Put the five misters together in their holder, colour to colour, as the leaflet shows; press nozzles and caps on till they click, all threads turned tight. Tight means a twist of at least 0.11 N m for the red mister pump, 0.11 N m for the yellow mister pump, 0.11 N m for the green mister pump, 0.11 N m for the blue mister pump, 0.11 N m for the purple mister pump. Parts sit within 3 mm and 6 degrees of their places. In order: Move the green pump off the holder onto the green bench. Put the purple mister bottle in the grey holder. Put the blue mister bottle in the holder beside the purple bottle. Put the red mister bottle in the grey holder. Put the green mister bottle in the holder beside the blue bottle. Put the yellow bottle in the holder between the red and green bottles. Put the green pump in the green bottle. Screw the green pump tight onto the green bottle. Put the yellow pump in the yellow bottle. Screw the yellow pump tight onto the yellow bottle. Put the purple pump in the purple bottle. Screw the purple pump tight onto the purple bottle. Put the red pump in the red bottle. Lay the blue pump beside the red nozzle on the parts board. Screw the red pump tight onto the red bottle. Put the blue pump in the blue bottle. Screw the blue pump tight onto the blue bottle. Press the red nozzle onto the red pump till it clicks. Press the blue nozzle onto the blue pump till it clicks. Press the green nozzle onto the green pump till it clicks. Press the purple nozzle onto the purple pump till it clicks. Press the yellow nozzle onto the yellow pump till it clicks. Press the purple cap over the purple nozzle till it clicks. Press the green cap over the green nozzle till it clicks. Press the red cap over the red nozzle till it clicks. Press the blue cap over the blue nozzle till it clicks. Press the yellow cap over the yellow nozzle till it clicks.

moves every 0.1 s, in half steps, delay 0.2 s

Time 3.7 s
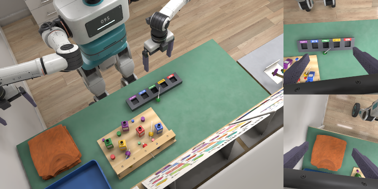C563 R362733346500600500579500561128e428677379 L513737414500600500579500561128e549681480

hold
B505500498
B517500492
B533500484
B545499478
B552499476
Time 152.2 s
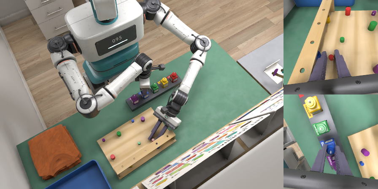C563 R496777396500600500485500401023e440718347 L505792332452567444425501566023e567735438

R498500500501604502500 L500500500
R500502500500604502500
R500502502500602502500e502482499
R500500500500602500500
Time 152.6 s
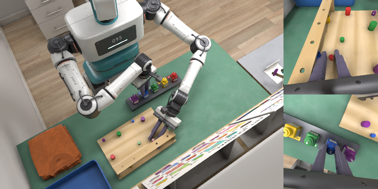C563 R496777396500600500419500442023e440721348 L505792333452567444425501566023e568735439

R500500500500602500500
R500500500500602500500
R500500500500596500500
R500500500500558500500
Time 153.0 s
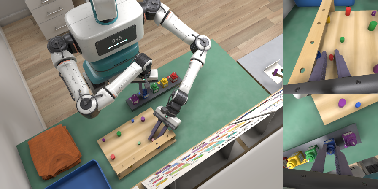C563 R496777396500600500401500516023e440719347 L505792333452567444425501566023e568735439

R500500500500520500500
hold
R500500500500500500510 L500500500500500500477
hold
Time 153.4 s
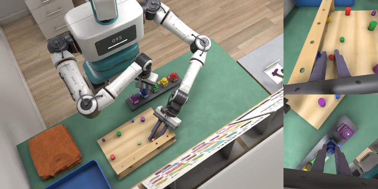C563 R496777396500600500409500542023e440720348 L505792333452567444425501566023e568735439

hold
hold
hold
hold
hold
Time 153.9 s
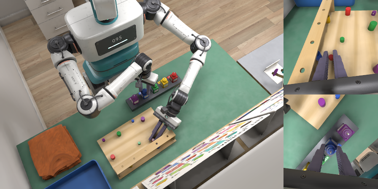C563 R496777396500600500409500542033e440720348 L505792333452567444425501566014e568735439

hold
R500500500500456500500 L505494505
R500500500500414500500 L510486511
R500500500500402500500 L518476521
R500500500500400500500 L524466530500502500500
R500500500500400500500 L530460546502508499500
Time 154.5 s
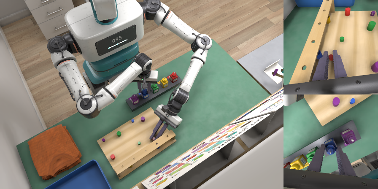C563 R496777396500600500400500501033e440719347 L507789334452567444425501566014e569734440

R500500500500400500500 L534458564503514497500
R500500500500400500500 L535464588503522495500
R500500502500400500500 L536468609505530495500
R500500502500398500500 L536472619507534497500
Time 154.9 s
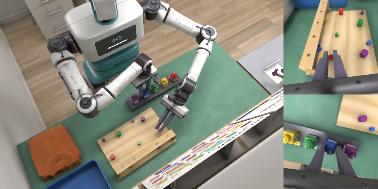C563 R496777396500600500435500424033e440717347 L515780349449569450432502573014e577729453

R502500500500398500500 L535472623504536499500
R500500498500400500500 L535472623504536499500
R500500500500400500500 L535472621504536501500
R500500500500400500500 L536472619503536503500e505470573
